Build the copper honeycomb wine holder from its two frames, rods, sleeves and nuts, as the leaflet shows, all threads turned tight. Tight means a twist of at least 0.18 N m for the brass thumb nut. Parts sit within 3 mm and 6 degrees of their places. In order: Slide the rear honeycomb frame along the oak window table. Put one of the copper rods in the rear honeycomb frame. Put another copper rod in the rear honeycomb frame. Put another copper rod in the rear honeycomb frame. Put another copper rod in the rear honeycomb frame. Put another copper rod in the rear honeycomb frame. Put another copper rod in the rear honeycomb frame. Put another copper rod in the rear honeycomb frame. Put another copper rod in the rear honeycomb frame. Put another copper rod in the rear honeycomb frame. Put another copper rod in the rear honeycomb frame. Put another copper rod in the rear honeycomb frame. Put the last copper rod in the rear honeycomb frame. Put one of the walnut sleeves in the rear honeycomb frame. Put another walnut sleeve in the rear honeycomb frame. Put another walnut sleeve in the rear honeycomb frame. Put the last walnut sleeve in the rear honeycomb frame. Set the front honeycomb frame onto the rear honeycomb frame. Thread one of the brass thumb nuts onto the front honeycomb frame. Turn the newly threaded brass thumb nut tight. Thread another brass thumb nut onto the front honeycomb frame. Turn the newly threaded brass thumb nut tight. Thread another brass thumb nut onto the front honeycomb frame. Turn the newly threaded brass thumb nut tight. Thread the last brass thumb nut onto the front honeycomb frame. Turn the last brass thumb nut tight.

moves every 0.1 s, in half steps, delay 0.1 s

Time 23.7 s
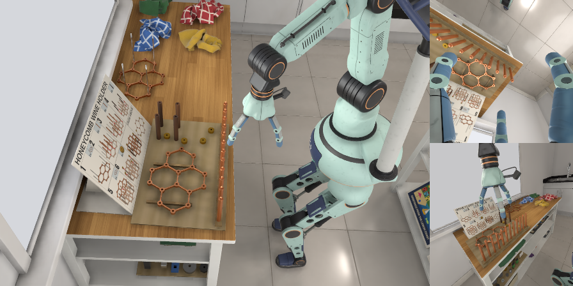C550 R533718442500600500502500400142t500418647i571541647m429541647e602625487

hold
B500499500
B502496501
B504491503
B505486505
B507481506
B509478506
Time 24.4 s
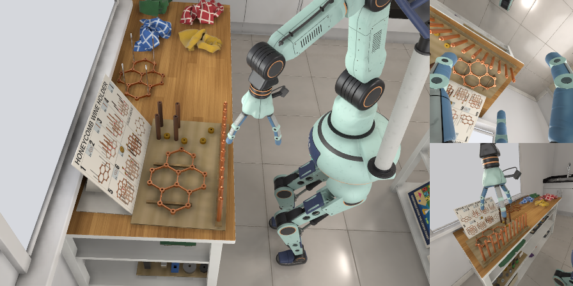C550 R532718445500600500503500400142t500418647i571541647m429541647e600625492

B510475507
B511471509
B513468510
B514466510
B514465511
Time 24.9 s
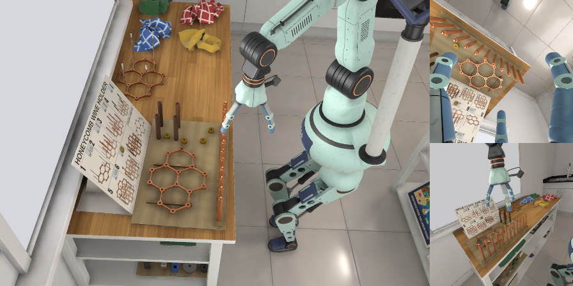C550 R527718458500600500506500400142t500418647i571541647m429541647e593625507

B514464511
B514463511
B515463511
B515463511
B514465511
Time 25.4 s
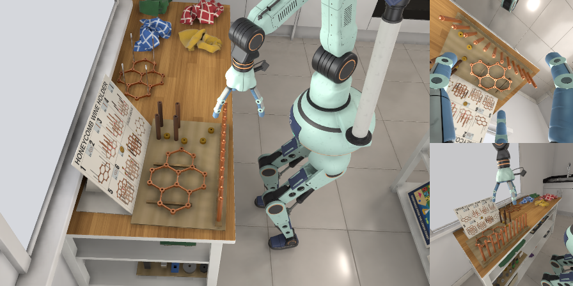C550 R520718474500600500510500401142t500418647i571541647m429541647e584625526

B513466510
B512468510
B512471509
B511474508
B509478507
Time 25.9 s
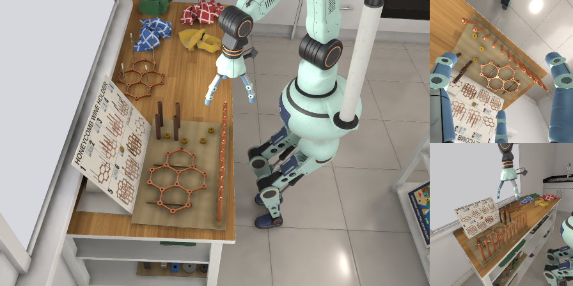C550 R514718488500600500514500401142t500418647i571541647m429541647e576625541

B507481506
B505485504
B504490503
B502495502
hold
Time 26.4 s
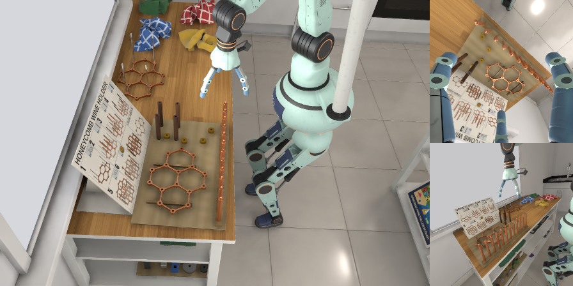C550 R510718494500600500516500401142t500418647i571541647m429541647e572625548

hold
hold
hold
hold
R488506515500506500500t500511500i491495500m509495500
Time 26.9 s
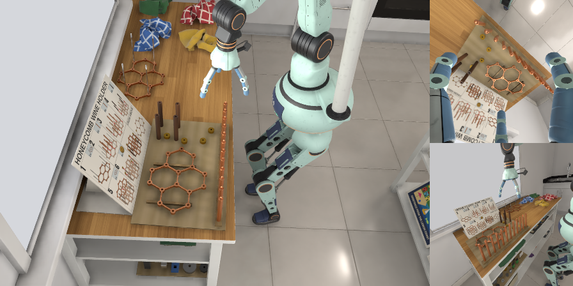C550 R510718494500600500516500401142t500418647i571541647m429541647e572625547

R476512531500512500500t500512500i490494500m510494500
R464518548500512500500t500511500i491495500m509495500
R456522559500512500500t500507499i493496499m507496499
R447526570500514500500t500505500i497498500m503498500
R442530576500514500500i497498500m503498500
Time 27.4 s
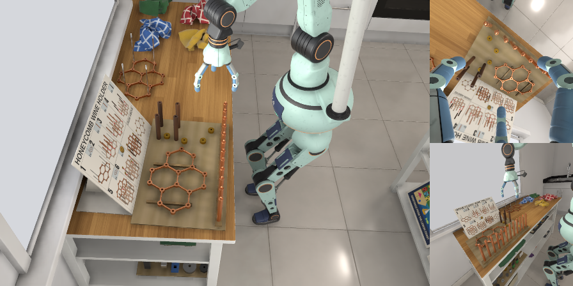C550 R502722505501600500505500400118t500433647i558534647m442534647e569626548

R440530579502514502500t500504501i488493501m512493501
R440530579502514502500t500499500i499499500m501499500
R440530579502512502500t500507501i489494501m511494501
R440530579502512500500t500499499i505503499m495503499
R440530579502514500500
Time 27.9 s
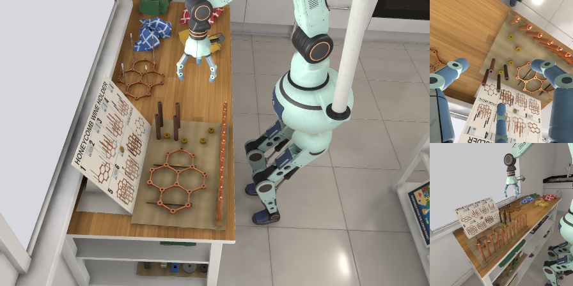C550 R486730527501600500493500400103t500438648i550529648m450529648e559630550

R440530579502514502500
R440530579502512502500
R440530579500512502500
R438530581500514502500
R440530579502514500500
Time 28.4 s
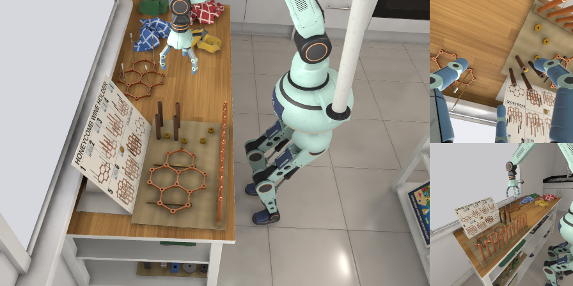C550 R470739549501600499480499402114t500435646i556532647m444532647e545637554

R440530579502514500500
R440532579502514502500
R440532579502512502500
R440530579502512502500
R440534577502514502500
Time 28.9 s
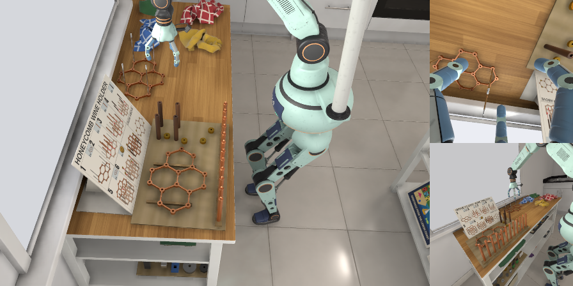C550 R453747572501600500468500405114t500435646i556532647m444532647e530649563

R440542577500514502500
R445550572500514502500
R449558568502514500500
R455570557502512500500
R462582548502512502500
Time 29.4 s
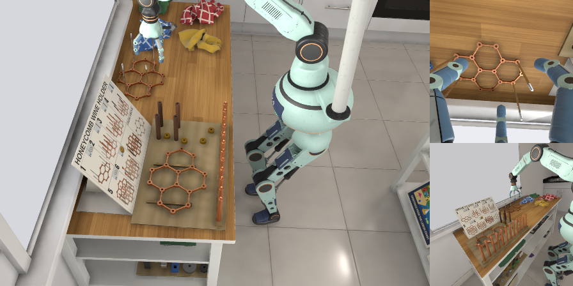C550 R439760592501600500456500410114t500435646i556532647m444532647e516668573

R472586533500512502500
R483588520500508502500
R491578509502504502500
R496562501
R500546498
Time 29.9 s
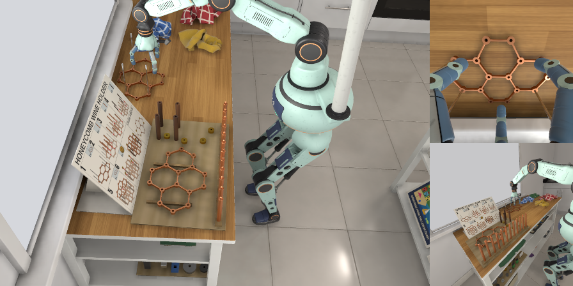C550 R434783599501600500450500414114t500435646i556532647m444532647e509684577

R502530498
R500514500
hold
hold
hold
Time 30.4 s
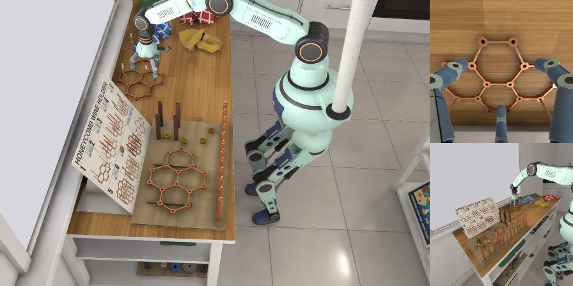C550 R434788599500600500450500414114t500435646i556532647m444532647e508686577

R506516503
R509536507
R511548507
R509548505
R504536502
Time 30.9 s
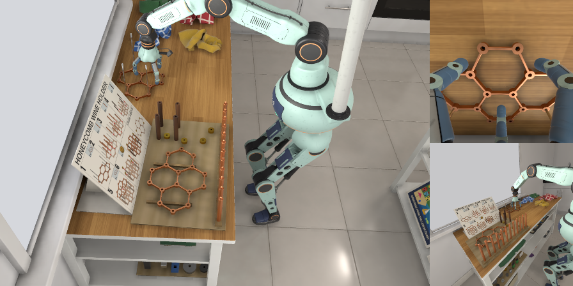C550 R436797600500600500450500414114t500435646i556532647m444532647e507690578

R500524500
R500512500
R500504500
hold
hold
Rt500508500i495498500m505498500
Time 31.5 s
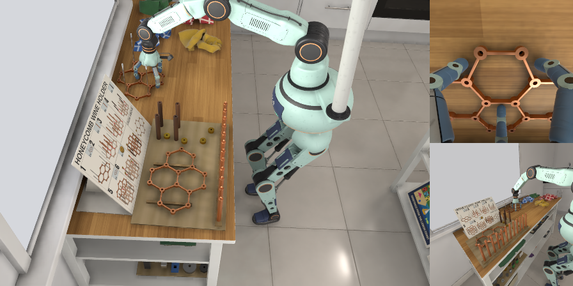C550 R436800600500600500450500414114t500435646i556532647m444532647e507692579

hold
Ri495497500m505497500
Rt500501500i496497500m504497500
Rt500498500
Rt500502501i493496501m507496501
Rt500507501i488493500m512493500
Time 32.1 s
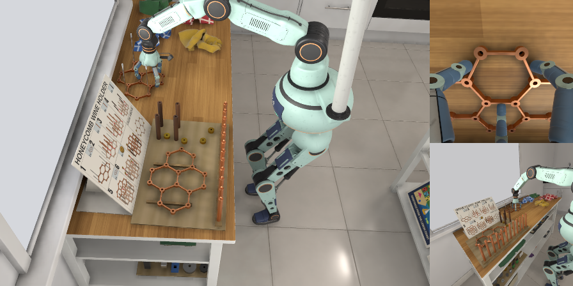C550 R436800600500600500450500414100t500441646i550529646m450529646e507692579

Rt500510501i486492500m514492500
Rt500508500
Rt500507500i489494500m512494500
Rt500505500i491495500m509495500
R506500499t500503500i494497500m507497500
R512500497t500501500i496498500m505498500
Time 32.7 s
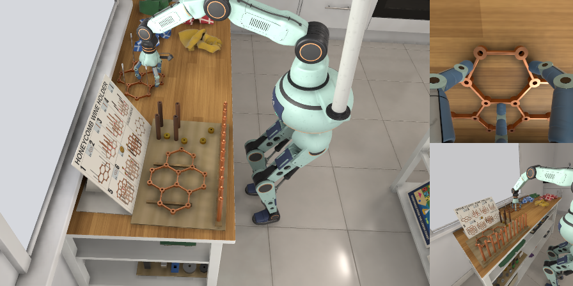C550 R436800600500600500450500414097t500442647i548528647m451528647e507691578

R525500495t500500499i497499500m504498500
R535500494i498499500m504499500
R547500492i499499500
R558500489i500499500
R570500484t500501501i499499500m507497500
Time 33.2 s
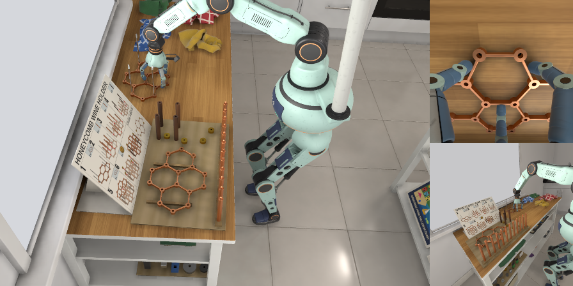C550 R446801598500600500449500414099t500442646i547528647m448529647e510682577

R579500483t500502501i497498500m507496500
R583500482i496497500m508495500
R583500482t500503500i496497500m509495500
R583500482
R585500482t500502500i498499500m508497500
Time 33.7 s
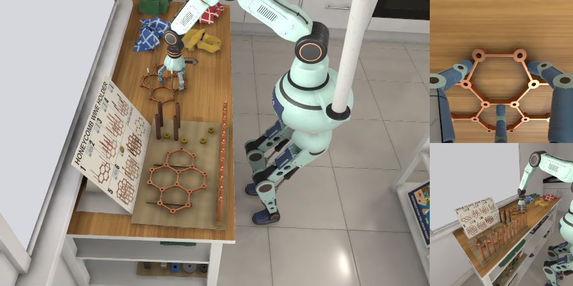C550 R468800593499600500450500414098t500442647i546527647m449529646e517667575

R583500482t500501500i499500500m507497500
R581500484m506498501
R572500485t500499500i500500501m505498501
R560500487
R550502490t500501500i499499500m507497500
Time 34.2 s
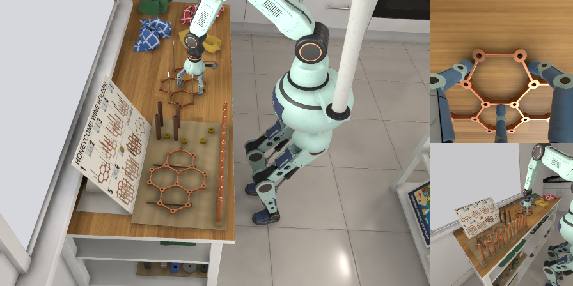C550 R488800588499600500449500414099t500441647i547528647m448529647e522659574

R539502493t500505500i495496500m511494500
R527502495t500507500i492495499m514493500
R517502496m513493500
R508502499t500504500i495497500m511495500
Rt500502500i498499500m509496500
